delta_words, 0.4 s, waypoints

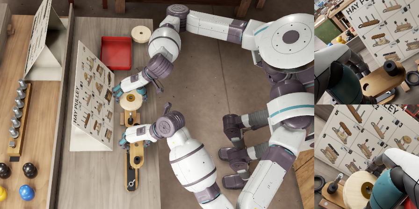R -3 1387 852, 1 100 0, -100 1 -3, 100, tips 21 -3 153, 34 117 155, 9 119 154. L 28 1353 611, 0 100 0, 100 0 4, 49, tips 22 -22 153, 34 -92 155, 9 -92 155. Base. Camera 1507, 7 86 51, 100 -8 0

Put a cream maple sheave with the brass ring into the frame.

R down 25 close 15t502543499i498478500m500478499 L up 1 close 15t503460488i498520495m499520493 B500500500
